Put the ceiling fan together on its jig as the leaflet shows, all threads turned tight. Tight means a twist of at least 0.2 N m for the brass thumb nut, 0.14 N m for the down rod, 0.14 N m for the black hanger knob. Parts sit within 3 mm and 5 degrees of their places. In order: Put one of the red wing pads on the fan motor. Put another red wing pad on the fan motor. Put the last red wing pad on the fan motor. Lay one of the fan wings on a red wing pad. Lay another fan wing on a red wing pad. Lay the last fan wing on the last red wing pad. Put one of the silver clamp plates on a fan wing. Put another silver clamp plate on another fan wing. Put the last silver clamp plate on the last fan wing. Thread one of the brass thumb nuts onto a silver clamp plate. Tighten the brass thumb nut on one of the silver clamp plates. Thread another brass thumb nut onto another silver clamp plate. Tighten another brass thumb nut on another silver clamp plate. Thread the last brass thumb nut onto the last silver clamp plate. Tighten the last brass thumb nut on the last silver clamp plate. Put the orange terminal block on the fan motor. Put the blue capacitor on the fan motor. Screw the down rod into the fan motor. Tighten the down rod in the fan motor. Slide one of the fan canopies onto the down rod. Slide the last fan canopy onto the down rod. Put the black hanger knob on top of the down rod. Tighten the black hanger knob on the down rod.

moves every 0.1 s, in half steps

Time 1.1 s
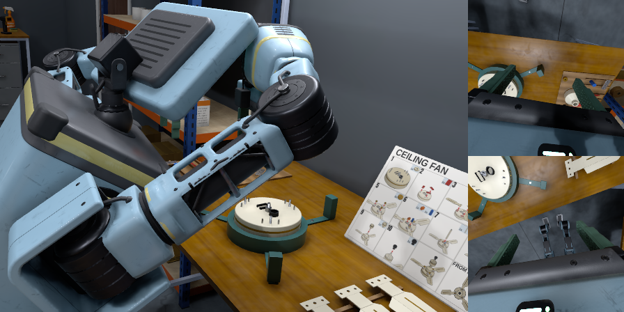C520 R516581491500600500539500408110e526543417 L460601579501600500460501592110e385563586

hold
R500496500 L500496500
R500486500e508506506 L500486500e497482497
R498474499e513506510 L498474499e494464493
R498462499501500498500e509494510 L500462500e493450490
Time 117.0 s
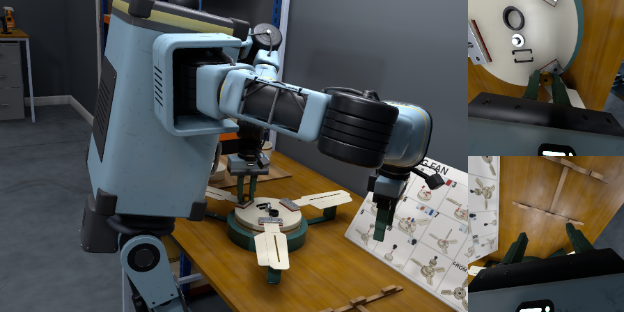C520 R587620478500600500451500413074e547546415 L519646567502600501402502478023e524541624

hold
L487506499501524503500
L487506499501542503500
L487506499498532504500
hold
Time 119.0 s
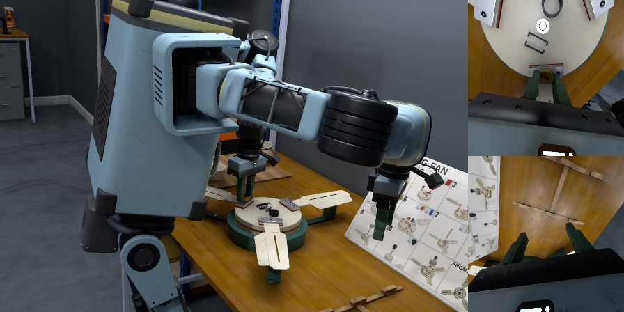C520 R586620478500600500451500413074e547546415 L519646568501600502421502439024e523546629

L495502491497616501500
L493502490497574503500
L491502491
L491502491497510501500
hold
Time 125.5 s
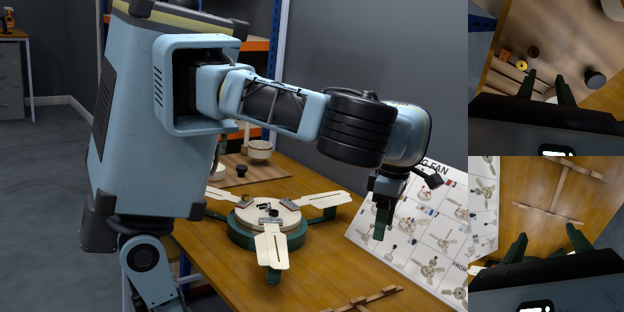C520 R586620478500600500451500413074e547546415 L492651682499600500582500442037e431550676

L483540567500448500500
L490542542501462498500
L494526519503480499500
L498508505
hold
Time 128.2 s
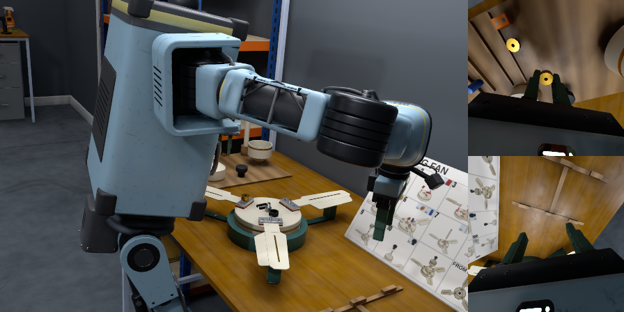C520 R586620477500600500451500413074e547546415 L501650676500600500600500502023e437551677

L559480417499444502500
L558484419500446500500e560500503
L552488427500452500500
L546488437500458500500
L542490435498458499500
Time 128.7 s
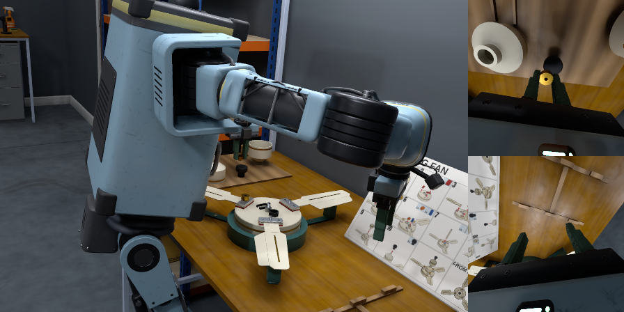C520 R586620478500600500451500413074e547546415 L516646656500600500589500546023e452552677

L544490432498456499500
L545490424499452502500e568506489
L547488414499448502500e577506484
L545486408500444500500e577508480
L540488406500444500500
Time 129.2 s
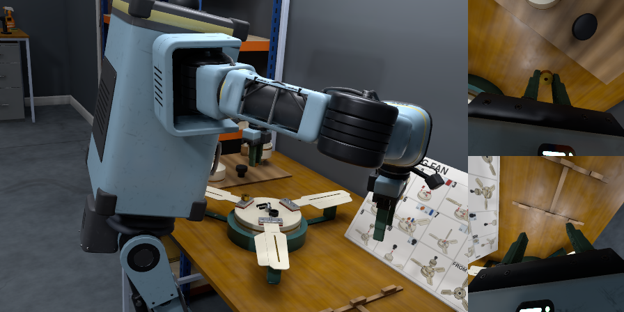C520 R586620478500600500451500413074e547546415 L528643633500600500558500582023e470554674

L535486402500442500500
L531486402500442500500
L526486402500444500500e572514462
L521488400497444501500e572514457
L515486397497444501500e569516454
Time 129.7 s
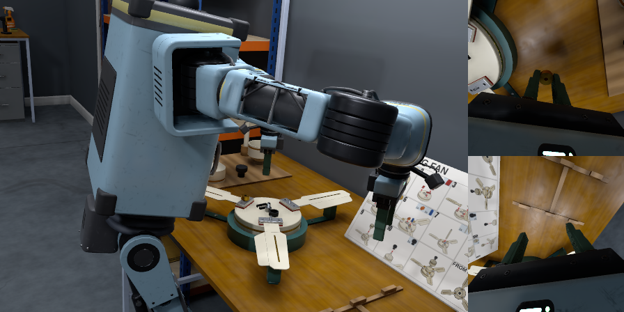C520 R586620478500600500451500413074e547546415 L536640606500600500508500600023e490558665

L510488399500444500500
L506486404500446500500
L501488409499450502500
L500490421500458500500
L498492427500462500500
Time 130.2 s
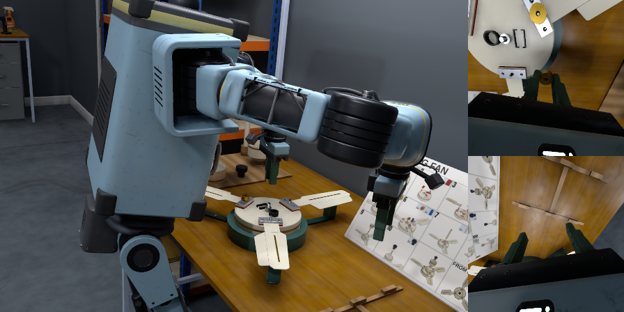C520 R586620478500600500451500413074e547546415 L537637581500600500464500593023e505564651

L496492420500458500500e542514444
L495492408499450502500e546518431
L494492401499446502500e543524423
L495496399500444500500e539528417
L495502399500444500500e535532413
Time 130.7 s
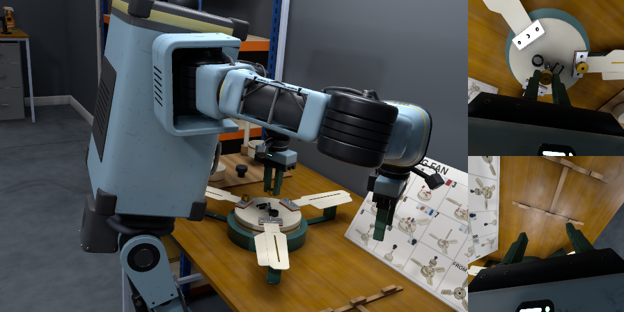C520 R586620478500600500451500413074e547546415 L536635555500600500425500566023e517570631

L495510404500444500500e525534415
L495524428498452499500e512534433
L498530455498464499500
L497522481498482499500
L500506496500494500500
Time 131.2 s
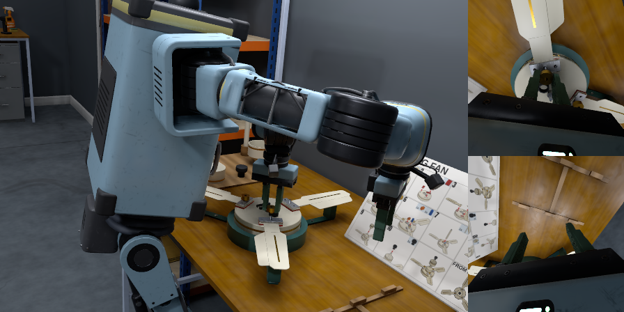C520 R586620478500600500451500413074e547546415 L535641541500600500408500538023e520578616

hold
hold
L501508494502500501500
L500514489504500500500
L501518492
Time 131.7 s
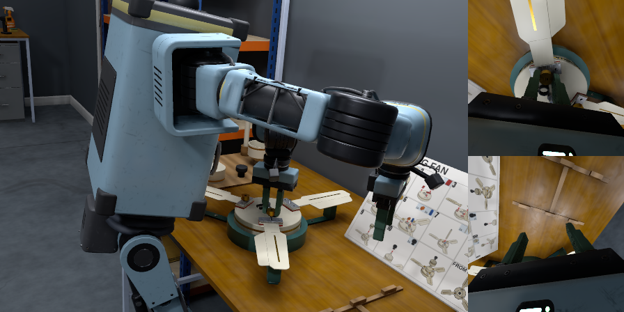C520 R586620478500600500451500413074e547546415 L535643540500600502408499538023e520579614

L502518496
hold
L500502500
hold
hold
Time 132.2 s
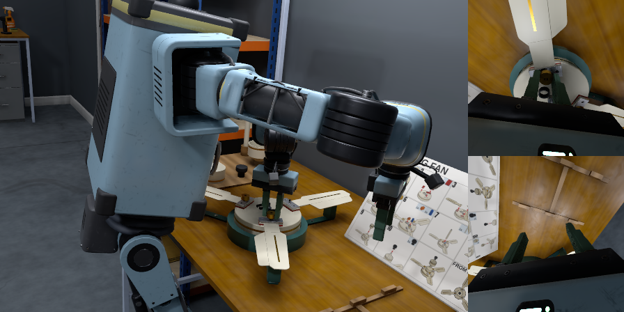C520 R586620478500600500451500413074e547546415 L535644540500600502408499538023e520580613

L500502500500550500500
L500504500499600502500
L498504499499616502500e515464496
L498504499499618502500
L498504499499618502500
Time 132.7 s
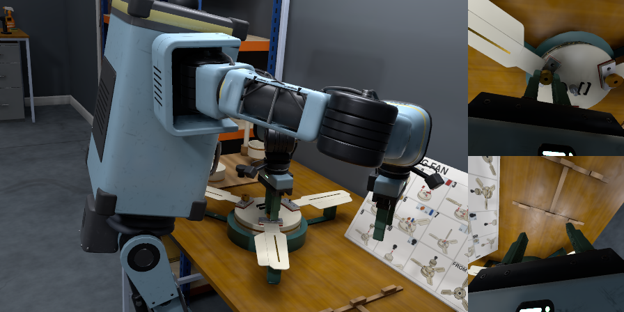C520 R586620478500600500451500413074e547546415 L535644540501600502474498596023e523573612

L498504499499618502500
L497504501499620502500e512470492
L496504500501620503500
L496504500501618503500
L496504500501618503500e509476491
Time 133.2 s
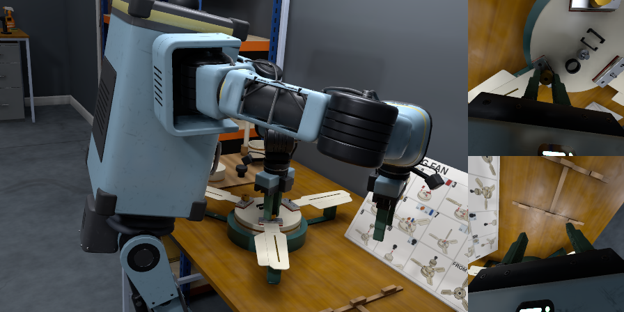C520 R586620478500600500451500413074e547546415 L536644539501600502575498566023e526566611

L496506500501620503500
L496506500501618503500
L496506500501618503500e507476490
L496506500500618504500
L495506502500618504500
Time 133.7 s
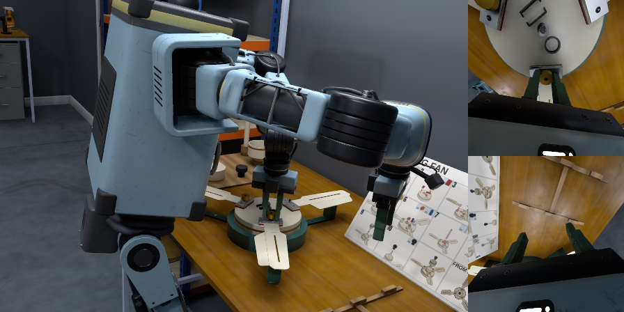C520 R586620478500600500451500413074e547546415 L536644539501600502593500462023e528559608

L495506502501620503500e505482489
L495506502499618502500
L496506500498618504500
L496506500501618503500
L496506500501620503500e503484488
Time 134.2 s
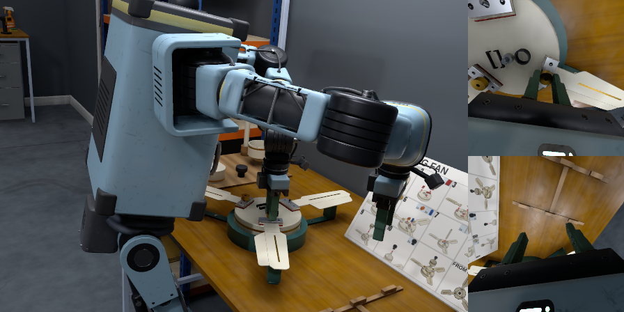C520 R586620478500600500451500413074e547546415 L536644539501600502508502400023e529554606

L496506500501618503500
L496506500501618503500
L496506500500618504500e502488490
L496506500500612504500
L496506500499570502500
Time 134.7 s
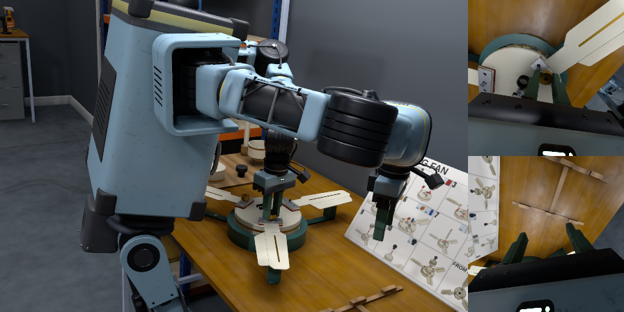C520 R586620478500600500451500413074e547546415 L536644540501600502418502443023e529550604

L496506500499526502500
hold
hold
L496508500501450503510
L496508500502402501500e498514504
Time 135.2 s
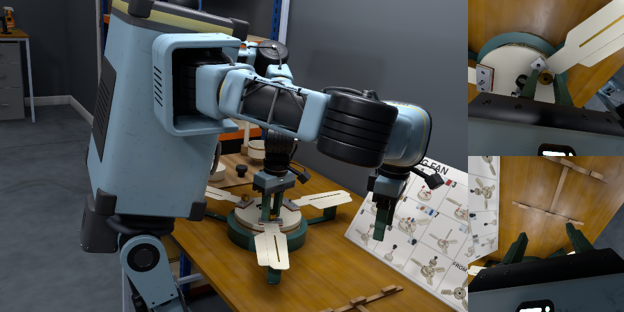C520 R586620478500600500451500413074e547546415 L535645540500600502431502428033e529551604

L498504499501384498500e498512505
L500498500501384498500
L500500500500384500500e499514508
L500500500500384500500
L500500500501384498500
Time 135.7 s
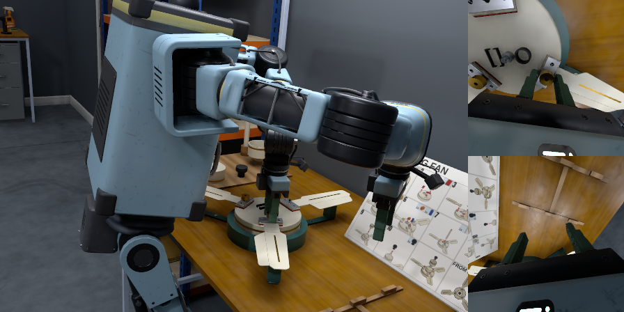C520 R586620478500600500451500413074e547546415 L535645540500600502532502405033e529555606

L500500500503384499500e496514505
L498500499502384501500
L500500500501382498500
L500502500501384498500e497520507
L503500499501386498500
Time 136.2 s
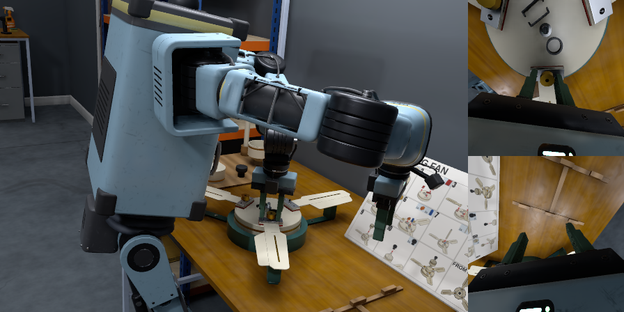C520 R586620478500600500451500413074e547546415 L535645540500600502599500485033e528559608

L500500500502384501500
L500500500500384500500e495520506
L500500500501384498500
L500500500501384498500
L500500500501384498500e490526507
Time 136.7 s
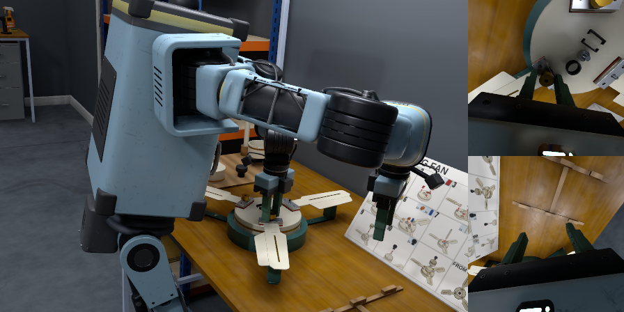C520 R586620478500600500451500413074e547546415 L535645540500600502559498581033e526566611

L500502500500384500500
L503500499500384500500e491526505
L502502501500382500500
L502500501501384498500
L500500500501384498500e488528503
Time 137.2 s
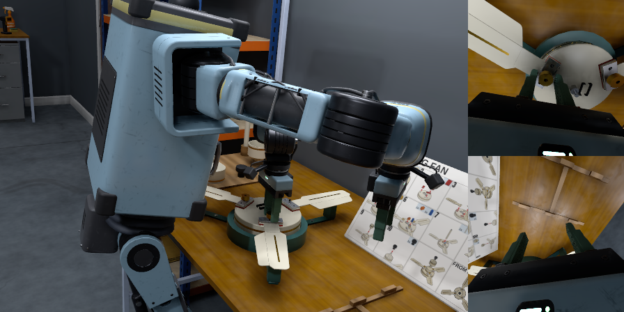C520 R586620478500600500451500413074e547546415 L535645540500600502455498589033e523574613

L498500499500384500500
L500500500500400500478
L500502500500482500500e501502498
L500500500500570500500
L500500500500612500500
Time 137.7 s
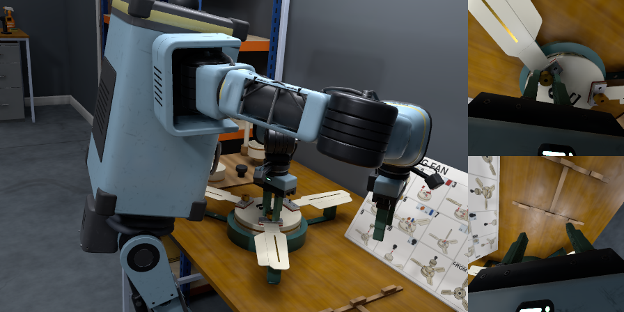C520 R586620478500600500451500413074e547546415 L535645540500600502441499581024e522576613

L500502500500618500500e514466493
L500502500500620500500
L498502499499620502500
L498502499499620502500e510472491
L498502499499618502500
